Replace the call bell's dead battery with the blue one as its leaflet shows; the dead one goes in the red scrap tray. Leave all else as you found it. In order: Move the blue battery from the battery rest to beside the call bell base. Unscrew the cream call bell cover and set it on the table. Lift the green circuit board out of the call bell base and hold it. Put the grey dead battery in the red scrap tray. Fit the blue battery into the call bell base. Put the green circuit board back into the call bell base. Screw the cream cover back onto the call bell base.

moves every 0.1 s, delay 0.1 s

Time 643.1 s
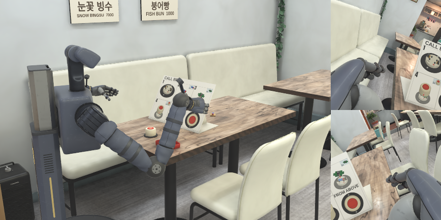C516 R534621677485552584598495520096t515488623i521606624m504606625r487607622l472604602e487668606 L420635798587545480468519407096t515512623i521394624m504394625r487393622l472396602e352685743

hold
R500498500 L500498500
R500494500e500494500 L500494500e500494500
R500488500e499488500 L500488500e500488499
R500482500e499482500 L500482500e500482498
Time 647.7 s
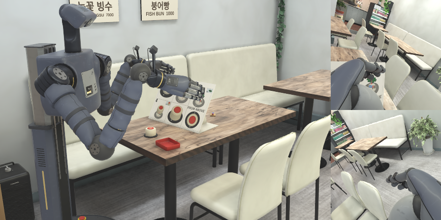C516 R518576579541552575589495455096t515488623i521606624m504606625r487607622l472604602e437623553 L503590745556545431418519447096t515512623i521394624m504394625r487393622l472396602e417640744

B500500459
L499500501 B500500470
R500500502 B500500481
R501500502
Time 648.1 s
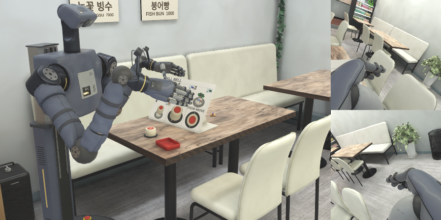C516 R508576563550552570583495444096t515488623i521606624m504606625r487607622l472604602e424623548 L514590729546545424412520458096t515512623i521394624m504394625r487393622l472396602e428640740

L500500502 B506500505
B516500516
B528501527
R505502500 L503502499 B538501537
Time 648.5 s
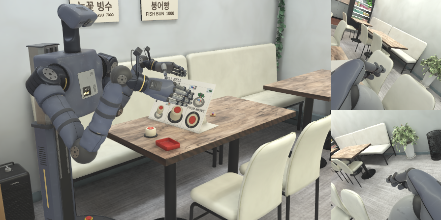C516 R510575563550551570583495444096t515488623i521606624m504606625r487607622l472604602e427623547 L515589729547545424412520457096t515512623i521394624m504394625r487393622l472396602e430640739

B548502546
L501501501 B555503553
B561503558
B565504560
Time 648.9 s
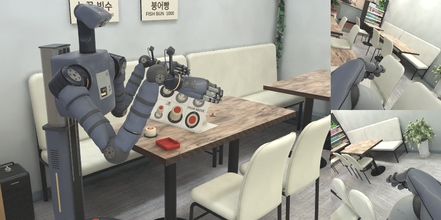C516 R540575573540551576590495456096t515488623i521606624m504606625r487607622l472604602e459623546 L522590739557545431418520446096t515512623i521394624m504394625r487393622l472396602e436640737

R502501501 B566504563
B566504562
B563504558
B559503555
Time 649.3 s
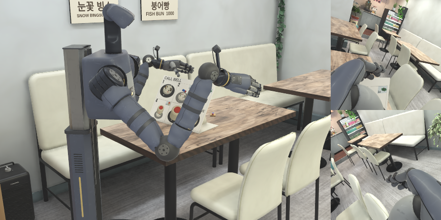C516 R579576594525552582596495473096t515488623i521606624m504606625r487607622l472604602e504623553 L531590753568545443430519432096t515512623i521394624m504394625r487393622l472396602e446640735

R498499500 B552503548
B543502541
B533501531
R497498499 B523501520
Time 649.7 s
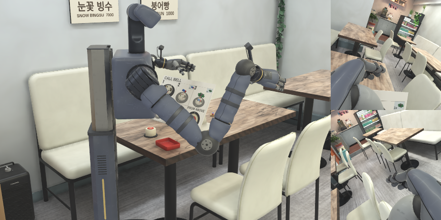C516 R607576616512552585599496488096t515488623i521606624m504606625r487607622l472604602e539623564 L536590767576546454441519422096t515512623i521394624m504394625r487393622l472396602e454640736

R497498498 L498498499 B511501511
B503501505
R497498498 B499501507
L499499499 B499501515
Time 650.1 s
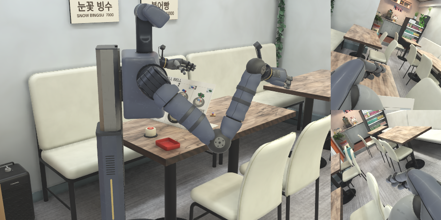C516 R614576622509552585600495492096t515488623i521606624m504606625r487607622l472604602e548623567 L537590770578545457444519420096t515512623i521394624m504394625r487393622l472396602e457640736

L501501500 B500501523
L500501501 B500501529
B500501535
B500501541
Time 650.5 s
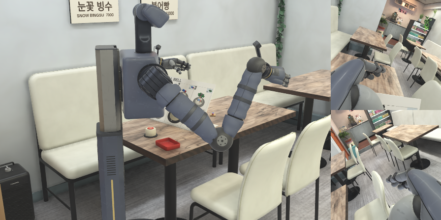C516 R614576631504552586600495498096t515488623i521606624m504606625r487607622l472604602e552623572 L529590774580545461449519416096t515512623i521394624m504394625r487393622l472396602e451640736

R499499501 B500501546
B500501551
L500500501 B500501557
B499501562
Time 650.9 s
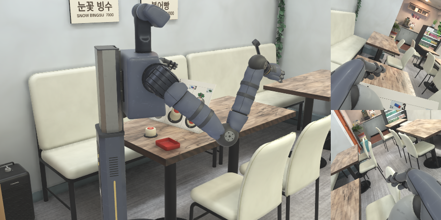C516 R614576651493552585599495511096t515488623i521606624m504606625r487607622l472604602e560623585 L510590781585545472460519410096t515512623i521394624m504394625r487393622l472396602e438640733

R499500500 L499500500 B499501566
B500501570
L499500500 B500501574
R500500501 B499501577
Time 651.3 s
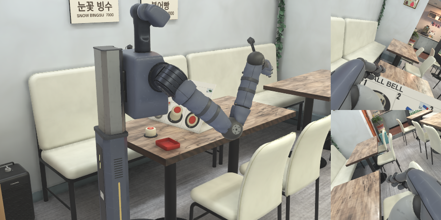C516 R608575680476552582595495531096t515488623i521606624m504606625r487607622l472604602e569623605 L481590788589545489479520404096t515512623i521394624m504394625r487393622l472396602e420640726

B499501580
B499501582
B499501584
B499501585
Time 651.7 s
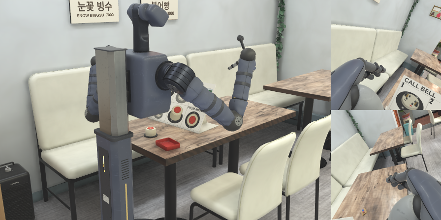C516 R594576713457552574585495552096t515488623i521606624m504606625r487607622l472604602e574623631 L445590788589545511502519402096t515512623i521394624m504394625r487393622l472396602e401640714

R500500500 B500501586
B500501586
B499501586
B499501584
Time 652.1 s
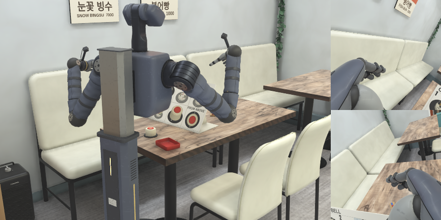C516 R571576744440552561569495572096t515488623i521606624m504606625r487607622l472604602e572623659 L408590778583545533527519406096t515512623i521394624m504394625r487393622l472396602e384640695

B499501583
B499501581
B498501579
B499501576
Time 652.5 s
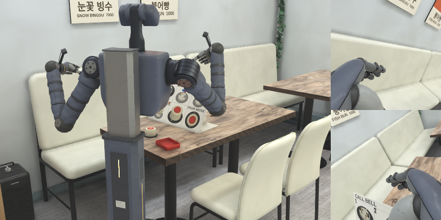C516 R542576768427552544549495587096t515488623i521606624m504606625r487607622l472604602e564623686 L375590760572545552549519415096t515512623i521394624m504394625r487393622l472396602e373640674

B499502573
B499502568
R501500500 B499502564
B499502560
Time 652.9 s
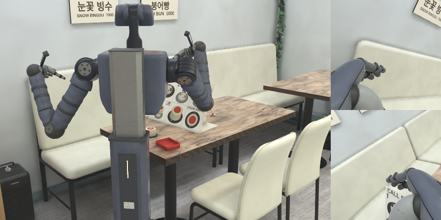C516 R512576782419552527529495596096t515488623i521606624m504606625r487607622l472604602e551623706 L351590738559545567567519428096t515512623i521394624m504394625r487393622l472396602e367640653

B499502554
B499502548
R501500500 B499502543
L501500501 B499502537
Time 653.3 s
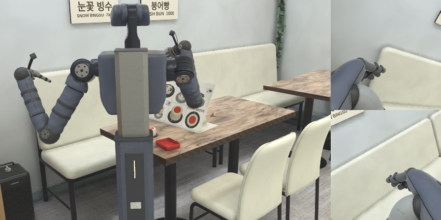C516 R487576788415552513513495599096t515488623i521606624m504606625r487607622l472604602e539623720 L336590718547545576578519440096t515512623i521394624m504394625r487393622l472396602e366640637

B499502530
R501500500 B498502524
B498502517
R502500499 L501499501 B498502512
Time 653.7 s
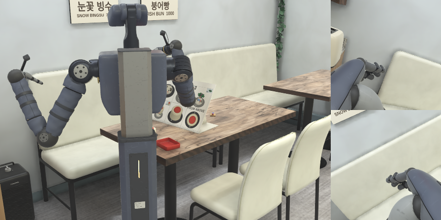C516 R473576789415552505503495600096t515488623i521606624m504606625r487607622l472604602e531623727 L329590706540545580583519448096t515512623i521394624m504394625r487393622l472396602e367640628

hold
hold
L501500500
hold
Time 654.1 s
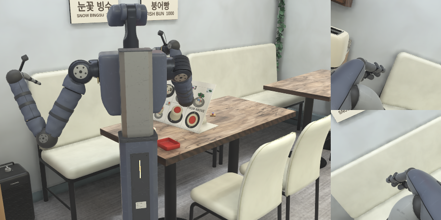C516 R471576789414552504501495600096t515488623i521606624m504606625r487607622l472604602e529623728 L328590703538545581584519449096t515512623i521394624m504394625r487393622l472396602e367640626

hold
hold
B500500500
Ri499500500m500493500r500499500
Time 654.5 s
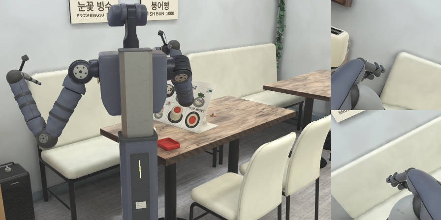C516 R471576789414552504501495600096t515488623i521606624m504606625r487607622l472604602e530623728 L328590703538545581584519449096t515512623i521394624m504394625r487393622l472396602e367640626

Ri497500500m500467494r500480501l501492504
Ri495500500m501444473r501448487l503463506
Ri495500500m502448456r502437457l507439486
Rm501470460r502456447l507444457
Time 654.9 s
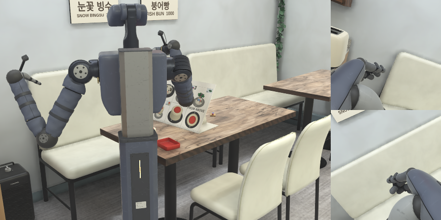C516 R471576789414552504501495600087t515488623i518605624m505573619r488584622l473593607e530623728 L328590703538545581584519449096t515512623i521394624m504394625r487393622l472396602e367640626

Rr502484459l505472452
Rm501498492r501498486l501496470
Rm501500494r500500498l500501493
Rr500500498l500500498
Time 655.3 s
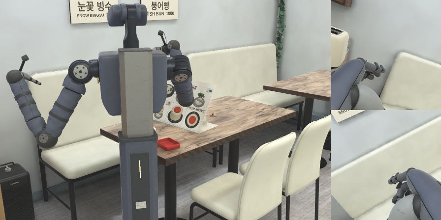C516 R471576789414552504501495600072t515488623i515605624m506544579r490540569l479539562e530623728 L328590703538545581584519449096t515512623i521394624m504394625r487393622l472396602e367640626

Rm500500497r500501496
hold
hold
hold
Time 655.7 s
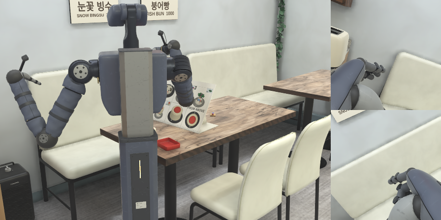C516 R471576789414552504501495600072t515488623i515605624m506544574r490541566l479539560e530623728 L328590703538545581584519449096t515512623i521394624m504394625r487393622l472396602e367640626

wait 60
R505495497500503498500t500506502i500488502
R511489494499507495500t500512501i500483498
R517483491498511491500i500484497
R520481489498513489500t500511499i500488488
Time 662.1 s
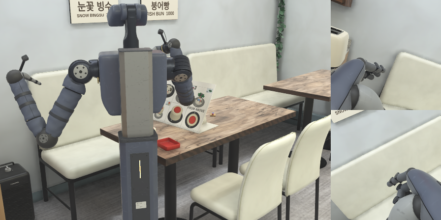C516 R473574788416554507506496600061t515493624i515594625m506544574r490541566l479539560e531621729 L328590703538545581584519449096t515512623i521394624m504394625r487393622l472396602e367640626

R523480489498514489500t500509495i501488484e524468515
R525482490497514488500t500511489i501489487e535461513
R528484492496514488500t500512483i500497493e539456509
R529487493495514488500t500511486i500498499e537456505
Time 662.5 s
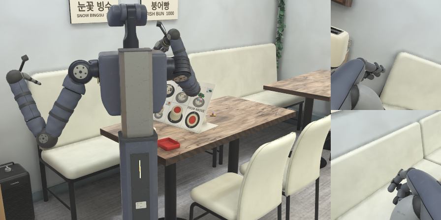C516 R483566784430568521526496597038t516508620i516577609m506544574r490541566l479539560e541608735 L328590703538545581584519449096t515512623i521394624m504394625r487393622l472396602e367640626

R531491495494513488500t500505498i501496499l500500499e537458500
R535495497493513488500t500508504i502488497m500500498r500500498l500501498e536460495
R540500500493512488500t501502498i500499500m500499500r500499500l501500500e538463488
R544506503492511488500t500506495i500496499m500500499r500500499l501500499e541468481
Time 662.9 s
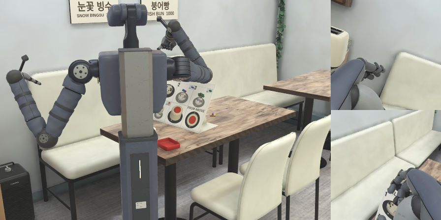C516 R497563782448581528545498589025t516518611i517572607m506544574r490541566l478539559e557590735 L328590703538545581584519449096t515512623i521394624m504394625r487393622l472396602e367640626

R548513507492510489500t500495496i499506502m500500501r500500501l500500501e540472475
R549518509493507490500t500498499e541477468
R548524512494504493500e535487467
R546527513495502495500e530498468
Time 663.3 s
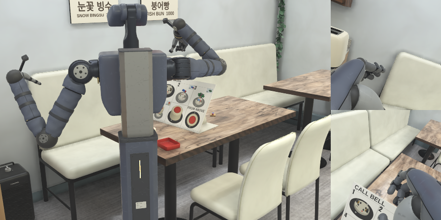C516 R518568784466591524557499582025t516518607i517573607m506543574r490540566l479539559e574578724 L328590703538545581584519449096t515512623i521394624m504394625r487393622l472396602e367640626

R544531515497500496500
R542532516499499497500
R540534517500497498500
R540535517500495500500
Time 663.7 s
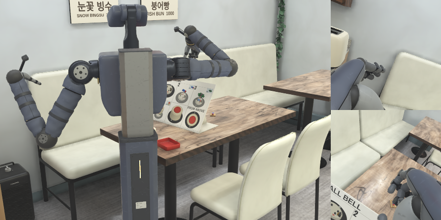C516 R537581790472594519558501582025t516519607i516574608m506543574r490540566l478539560e585578711 L328590703538545581584519449096t515512623i521394624m504394625r487393622l472396602e366640626

R539536517501494501500
R538537517502492502500
R537539518502491503500
R537539519503490505500
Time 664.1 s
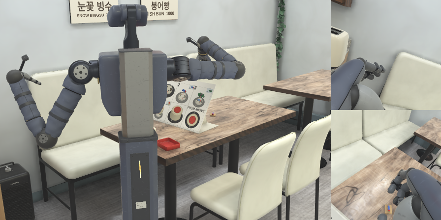C516 R554597797469594517549501587025t516519607i516574608m506543574r490540566l478539560e592579699 L328590703538545581584519449096t515512623i521394624m504394625r487393622l472396602e367640626

R536540519503489506500
R536540519503488507500
R535539519503487507500
R532537518503488508500
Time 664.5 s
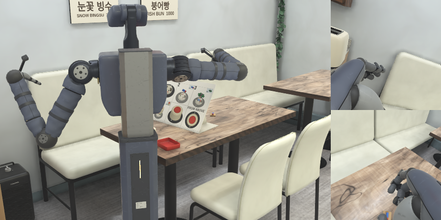C516 R570614805459590514534501594025t516519607i516574608m506543574r490540566l478539560e593581696 L328590703538545581584519449096t515512623i521394624m504394625r487393622l472396602e367640626

R525530514503490507500
R516521509502493504500
R508509504501496502500
R502502501
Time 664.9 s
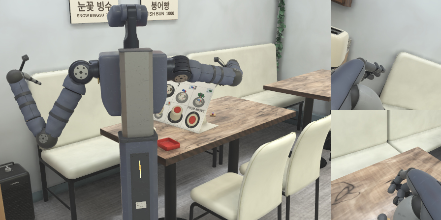C516 R581626811448585510520501598025t516519607i516574608m506543574r490540566l478539560e588589703 L329590703538545581584519449096t515512623i521394624m504394625r487393622l472396602e367640626

hold
hold
hold
R500504500 L500503500
